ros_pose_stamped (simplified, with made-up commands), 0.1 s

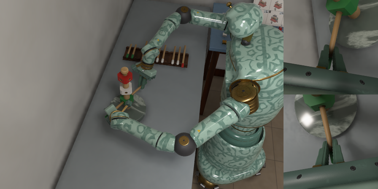R 590 61 103, 17 30 -94, 87 -48 0, 10. L 699 261 102, 42 -62 -67, -62 34 -70, 10. Base. Camera 373 1022 1232, 14 -62 -77, -98 -21 -1
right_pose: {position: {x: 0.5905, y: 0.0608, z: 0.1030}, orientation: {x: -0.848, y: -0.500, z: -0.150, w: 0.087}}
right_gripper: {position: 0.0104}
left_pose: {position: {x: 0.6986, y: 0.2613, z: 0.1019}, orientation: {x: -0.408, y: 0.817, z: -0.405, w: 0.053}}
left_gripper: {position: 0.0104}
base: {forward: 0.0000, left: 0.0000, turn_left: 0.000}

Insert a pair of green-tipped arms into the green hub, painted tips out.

right_pose: {position: {x: 0.5896, y: 0.0586, z: 0.1033}, orientation: {x: -0.848, y: -0.501, z: -0.148, w: 0.087}}
right_gripper: {position: 0.0214}
left_pose: {position: {x: 0.6996, y: 0.2637, z: 0.1022}, orientation: {x: -0.406, y: 0.817, z: -0.406, w: 0.057}}
left_gripper: {position: 0.0214}
base: {forward: -0.0001, left: -0.0001, turn_left: 0.001}
